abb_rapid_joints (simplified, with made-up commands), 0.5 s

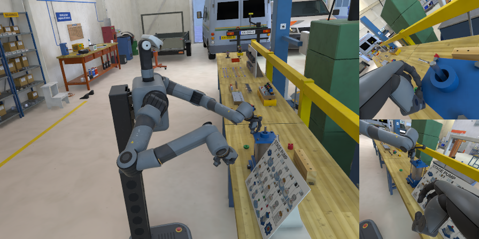R joints -36 48 41 131 100 -81 -12, 330 -383 283, -17 38 -91, 91 42 1, 11, tips 17 28 107, 26 65 108, 6 44 75, -13 40 67. L joints 64 12 -68 70 25 -100 109, 650 -15 221, 5 4 -100, -72 -70 -7, 2, tips 17 -32 108, 25 -58 109, 6 -44 75, -13 -40 66. Torso joints 802. Base. Camera 34 -1383 933, 11 92 -38, 99 -15 -7
T_ROB_R: MoveAbsJ [-35.9,48.2,40.7,131.0,99.6,-81.2,-12.3], v10, fine, tool0;
T_ROB_R: g_MoveTo 10.6;
T_ROB_R: Set_thumb [17.1,27.6,107.3];
T_ROB_R: Set_index [25.7,65.5,108.4];
T_ROB_R: Set_middle [5.6,44.0,74.7];
T_ROB_R: Set_ring [-13.1,40.4,66.6];
T_ROB_L: MoveAbsJ [63.9,11.8,-68.1,69.6,24.9,-99.7,109.2], v10, fine, tool0;
T_ROB_L: g_MoveTo 2.1;
T_ROB_L: Set_thumb [17.2,-32.1,107.9];
T_ROB_L: Set_index [24.9,-57.8,109.2];
T_ROB_L: Set_middle [5.6,-43.5,75.0];
T_ROB_L: Set_ring [-13.1,-39.9,66.3];
Set_torso [802.2];
Set_base [0.0,0.0,0.0];

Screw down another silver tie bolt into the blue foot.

T_ROB_R: MoveAbsJ [-35.9,48.3,40.7,131.2,99.6,-81.2,-12.0], v10, fine, tool0;
T_ROB_R: g_MoveTo 11.0;
T_ROB_R: Set_thumb [17.7,27.2,107.3];
T_ROB_R: Set_index [25.2,65.2,108.2];
T_ROB_R: Set_middle [5.6,44.1,74.3];
T_ROB_R: Set_ring [-13.2,40.4,66.7];
T_ROB_L: MoveAbsJ [61.0,26.1,-71.0,85.8,25.0,-79.6,87.4], v150, fine, tool0;
T_ROB_L: g_MoveTo 0.0;
T_ROB_L: Set_thumb [20.9,-53.9,94.7];
T_ROB_L: Set_index [22.9,-36.5,93.7];
T_ROB_L: Set_middle [5.6,-43.5,72.0];
T_ROB_L: Set_ring [-13.1,-39.9,63.3];
Set_torso [801.4];
